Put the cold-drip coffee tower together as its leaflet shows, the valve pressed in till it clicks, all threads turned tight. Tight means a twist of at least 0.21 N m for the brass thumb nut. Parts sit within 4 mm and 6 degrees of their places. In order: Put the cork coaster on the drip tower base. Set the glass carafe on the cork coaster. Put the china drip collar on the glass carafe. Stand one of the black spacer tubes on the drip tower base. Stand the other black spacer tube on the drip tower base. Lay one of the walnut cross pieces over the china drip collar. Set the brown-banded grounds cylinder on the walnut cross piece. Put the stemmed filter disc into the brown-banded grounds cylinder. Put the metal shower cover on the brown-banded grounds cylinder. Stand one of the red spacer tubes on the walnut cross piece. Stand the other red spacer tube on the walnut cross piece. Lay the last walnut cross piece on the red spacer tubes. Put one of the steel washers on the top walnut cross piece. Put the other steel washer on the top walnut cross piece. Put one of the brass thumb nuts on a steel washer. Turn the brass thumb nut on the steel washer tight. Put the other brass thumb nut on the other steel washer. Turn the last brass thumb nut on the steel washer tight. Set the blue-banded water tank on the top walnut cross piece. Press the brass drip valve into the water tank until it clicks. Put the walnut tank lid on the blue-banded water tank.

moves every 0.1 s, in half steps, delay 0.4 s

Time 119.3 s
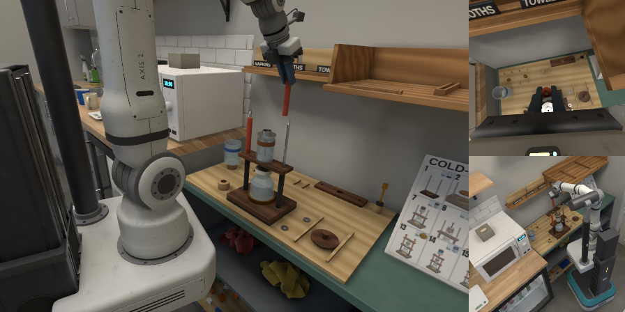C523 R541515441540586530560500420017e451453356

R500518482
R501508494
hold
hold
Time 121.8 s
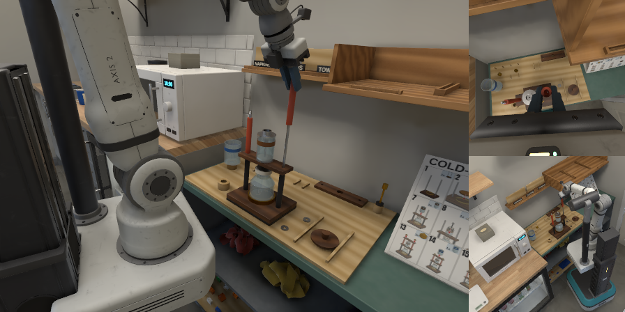C523 R540520424542585531559500420017e442454351

R500558500
R498538500
R500520500
R500508500
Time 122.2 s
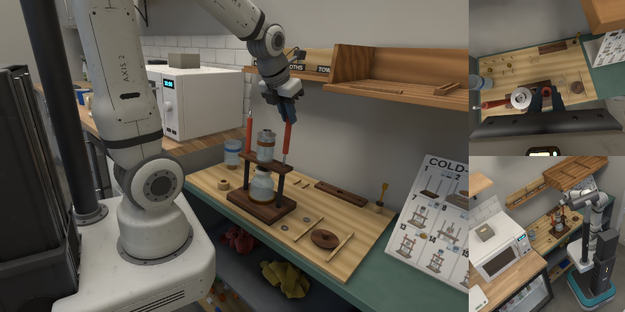C523 R540545424540587529559500419017e450453357

hold
hold
R500500500500500500512
hold
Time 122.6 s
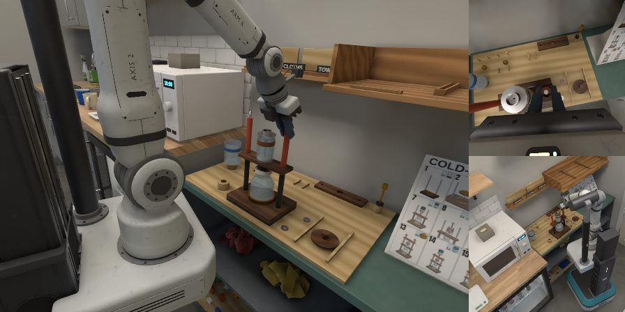C523 R540552424540587529559500419017e452453359

hold
hold
hold
hold
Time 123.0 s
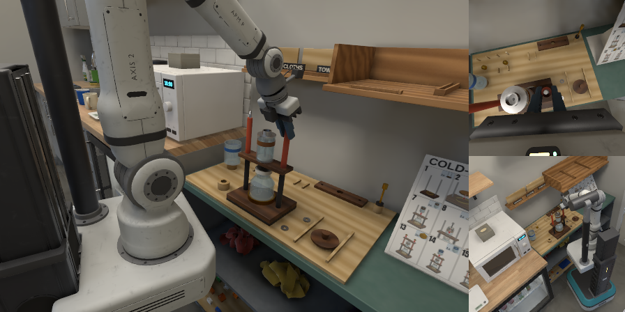C523 R540552424540587529559500419023e453453359

R489472493500504500500
R485446488500508502517
R506430501498520502500
R541442525498530504533
R573478549497536506500
R580514558497538508532
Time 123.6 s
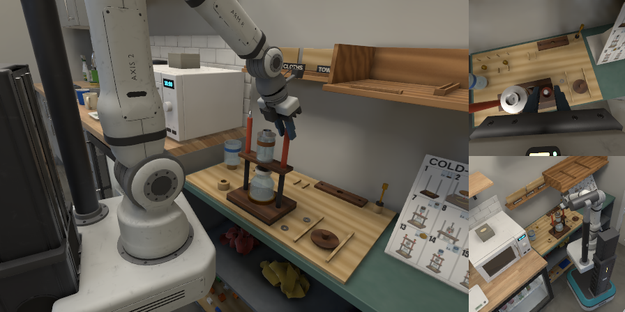C523 R539549423541587528557500418029e449453356

R574542557497540508500
R568558557499540506527
R556568549499540506500
R549574544499540506518
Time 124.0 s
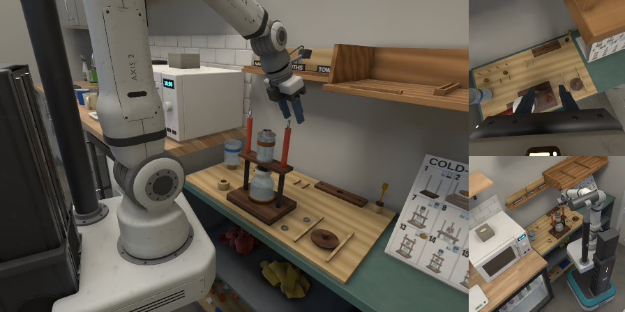C523 R547541429542589518540500408057e459453364

R541578541501540506500
R540580539501540506500
R536580537501540506500
R536582537501538506500
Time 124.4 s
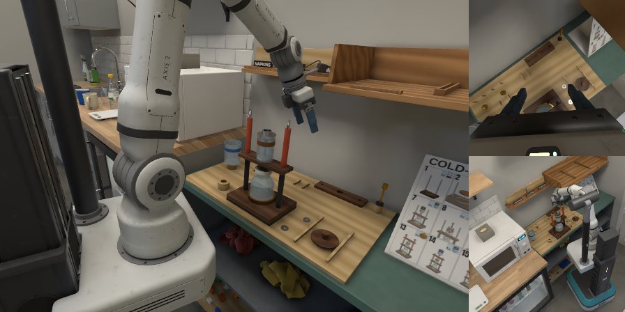C523 R560553440541591505513500401093e478457382

R536582535503538506500
R538582533503540506500
R542582533503540504500
R546584538503538504500
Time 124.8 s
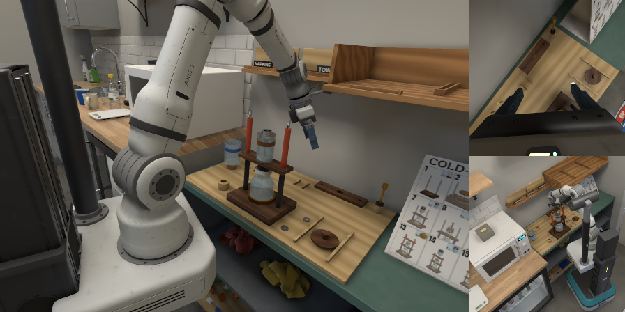C523 R567567447537593495488500401098e488463393

R552584539503538506500
R556584537505540507500
R558584535505538505500
R557578531504532502500
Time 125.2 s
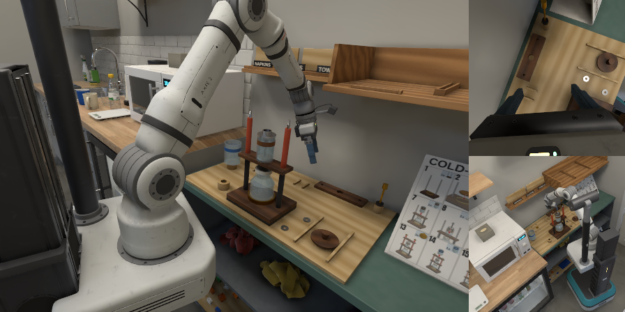C523 R575586455530595486458500409098e505479410

R546568522504526502500
R535556510504518502500
R518532502504510500500
hold
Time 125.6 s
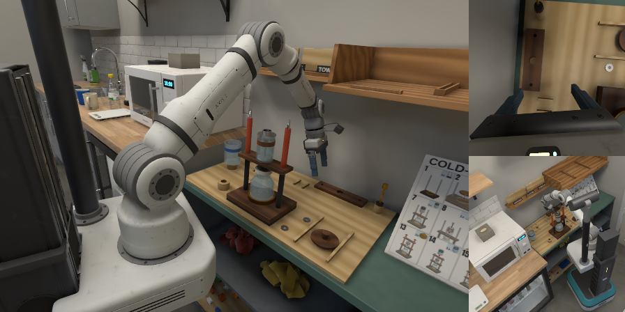C523 R586603462521596482436500424098e518498420

hold
hold
R500500500
hold
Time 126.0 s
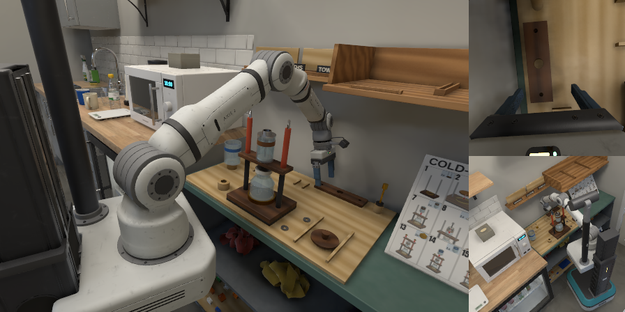C523 R592612464517597481427499431098e523507422

hold
R502518496
R507538495498500500500
R507544493
R507534495
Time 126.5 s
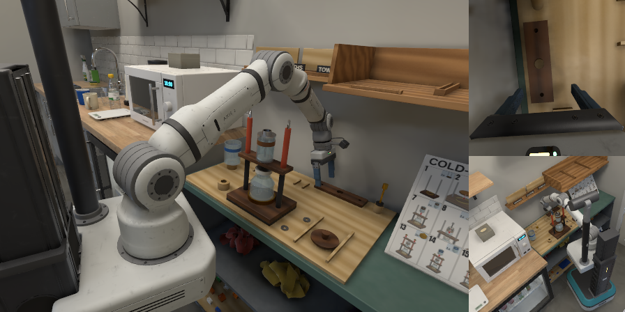C523 R592612464518597482427500431098e523506422

R505518495
hold
R500500500
R498498500500500500460
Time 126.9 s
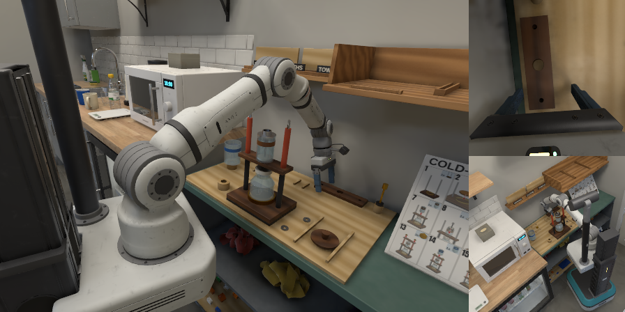C523 R593619464518597481427500431098e524510423

R498498500500500500460
R500500500500500500460
R500500500500500500460
R500500500500500500460
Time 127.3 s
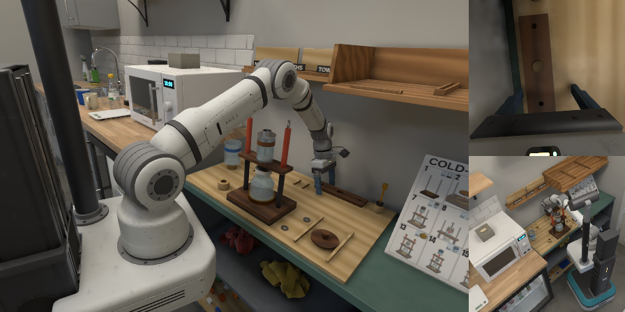C523 R594621463518597481427500431098e525512423

hold
hold
hold
hold
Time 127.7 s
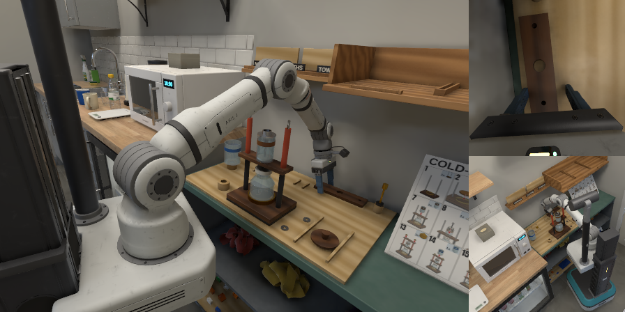C523 R594620463518597481427500431070e525512423

hold
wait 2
R496478498
R489456495
R469432486
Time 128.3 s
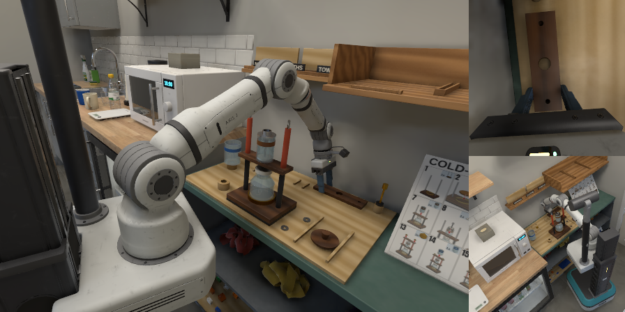C523 R594621463518597481427500431055e525512423

R446424479
R430416475
R423416472
R421416474
R422416476
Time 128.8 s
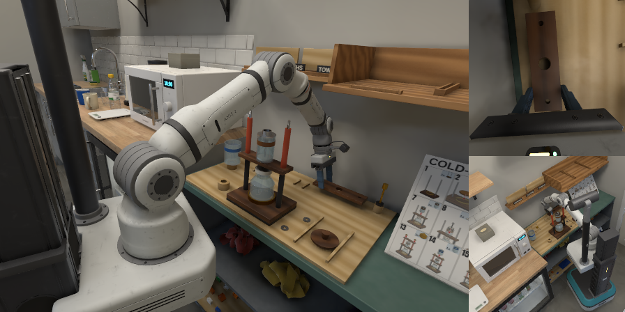C523 R591614462518597481427500431055e523505421

R422414478
R424412481
R424410483
R427408485
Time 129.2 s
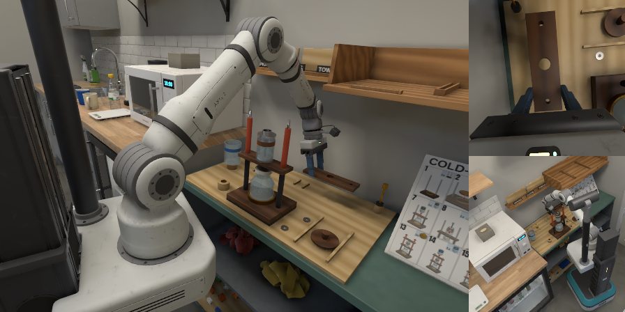C523 R575595456518597481427500431055e508483412

R429406489
R431404492
R432404496
R432404496
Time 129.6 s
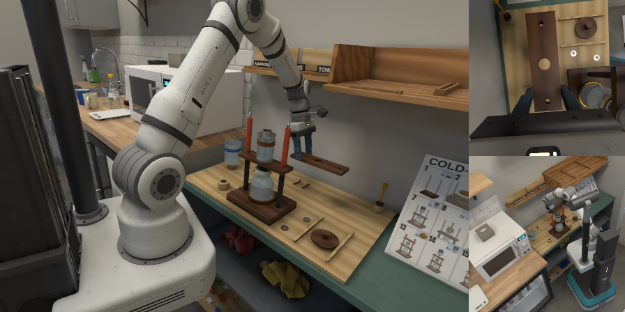C523 R560578452518597481427500431055e494470403

R434402500
R431404502
R427408501
R422418499
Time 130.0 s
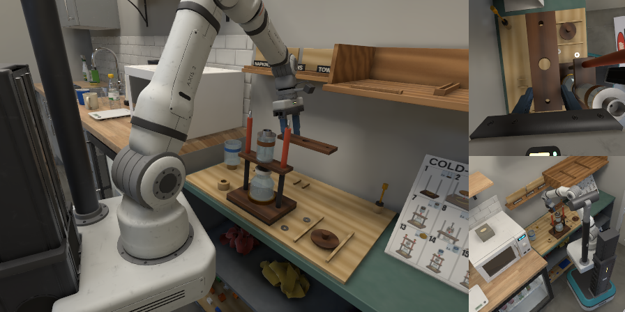C523 R548561450518597481427500431055e485463396

R418440492498500500500
R419470488
R437500486
R461518487
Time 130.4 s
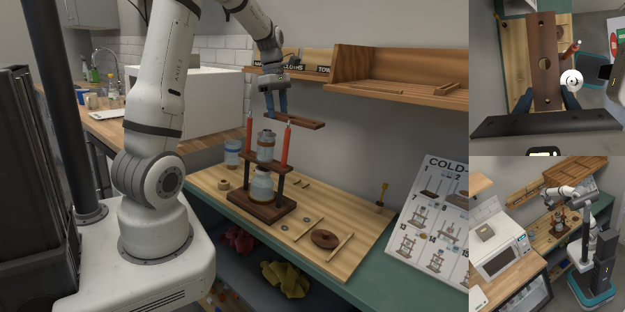C523 R532540450518597481427500431055e471457385

R485518492
R494508499
hold
hold
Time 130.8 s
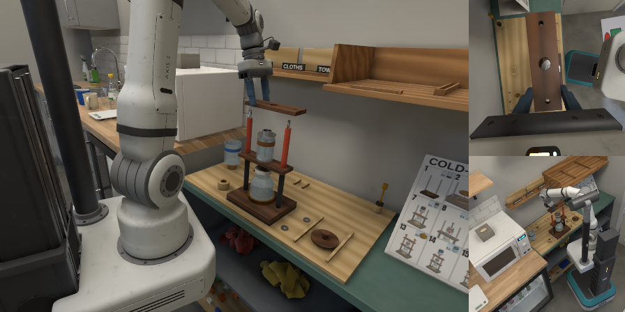C523 R519535448519596481427500431055e466455379

hold
hold
hold
R500502500
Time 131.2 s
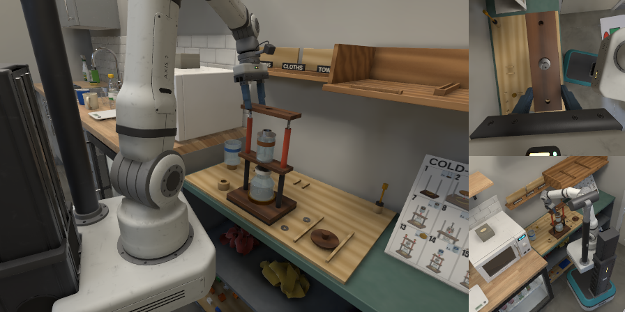C523 R517537447518596480427500431055e465455378

R500506500
R500510500
R500510500
R500510500
R500510500
R500510500
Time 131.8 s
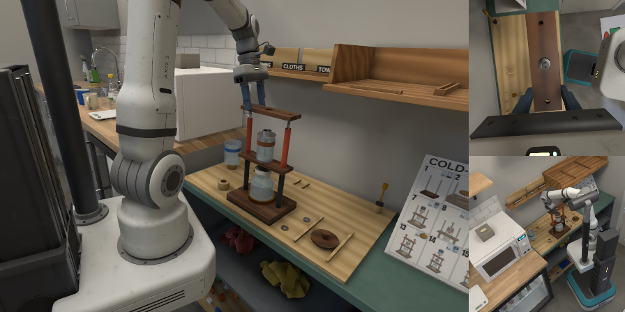C523 R517539447518596480427500431055e466455379

R500510500
R500512500
R500512500
R500510500
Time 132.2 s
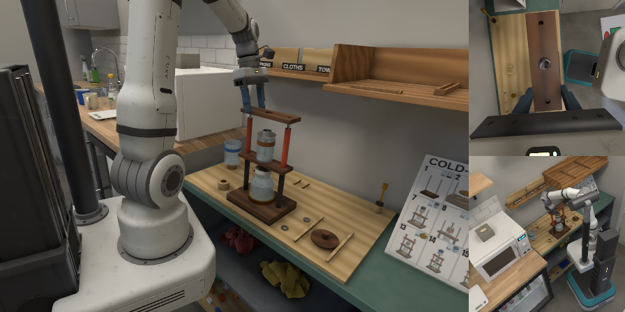C523 R517541447518596480427500431055e466455379

R500510500500500502500
R500510500
R500512500
R500508500
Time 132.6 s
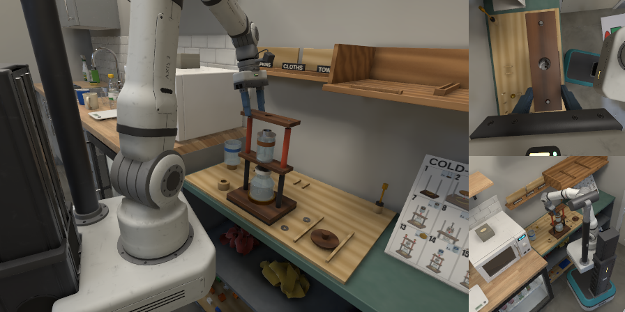C523 R517543447518596480427500431055e466455380

hold
hold
R500500498500500500512
hold
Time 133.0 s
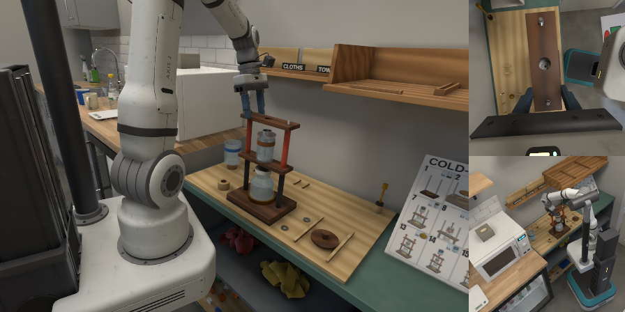C523 R517545447517597480427499431055e467455381

hold
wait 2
R500500500
hold
hold
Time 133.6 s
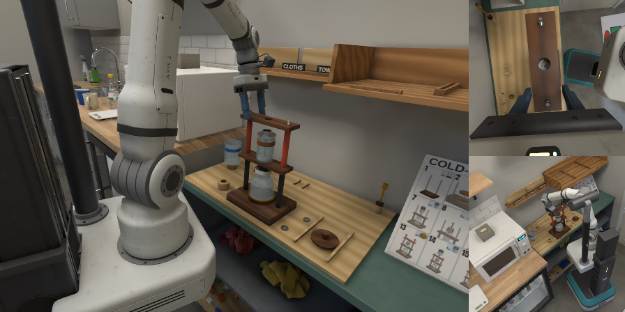C523 R517545447517597480427499431067e467455381

R500472500
R499444494500500500496
R500430470
R503438438500500500491
R511458413
R516482399504502502495
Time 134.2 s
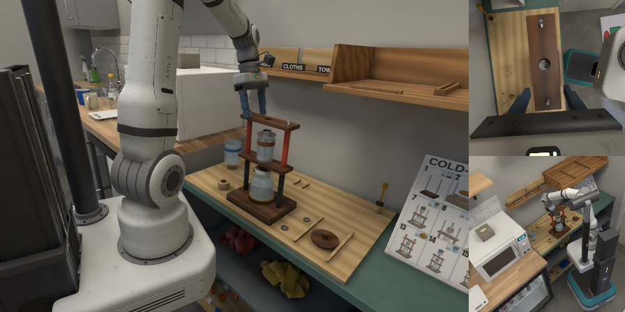C523 R517542447517597480427499431067e467455380

R522506398509508509500
R526522400516514514493
R531536409520516517500
R534546416522518517494
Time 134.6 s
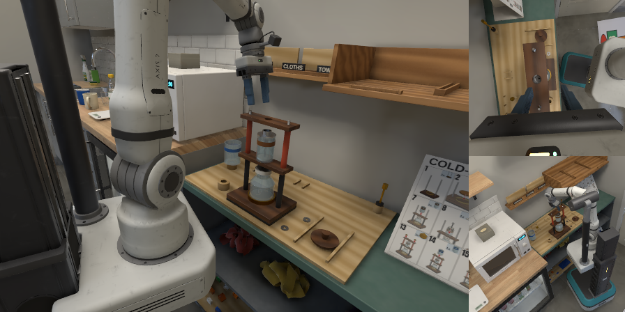C523 R519532434517597481427499431052e462453370

R537558424522518515500
R543566431520518515496
R546574439519520512500
R548578449519520510500
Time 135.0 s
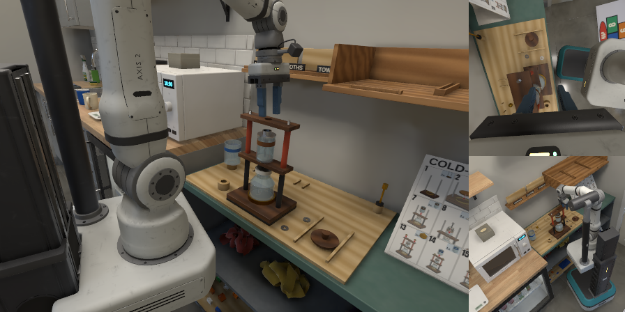C523 R525538413504600493421499439039e454453359

R549586460517520508500
R550590470513520506500
R551594482510520503500
R551596494510518503500
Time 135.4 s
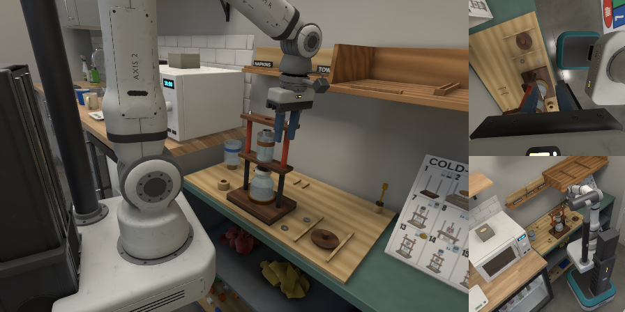C523 R533550401495600506414499449035e457453362

R550596504508518501500
R551596514504518500500
R545596526502516500500
R544596536500514498500
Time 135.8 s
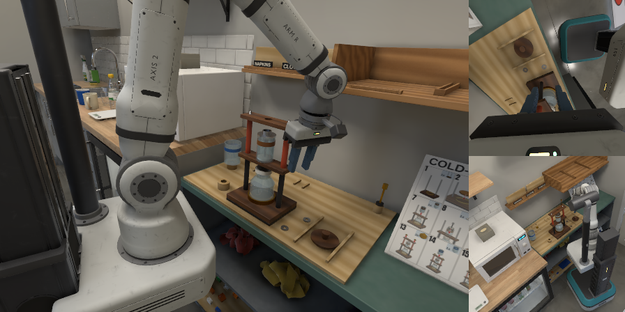C523 R545571396492598517407499463035e478455367

R541592545500510498500
R538588553498506498500
R531584556
R526576555500502498500
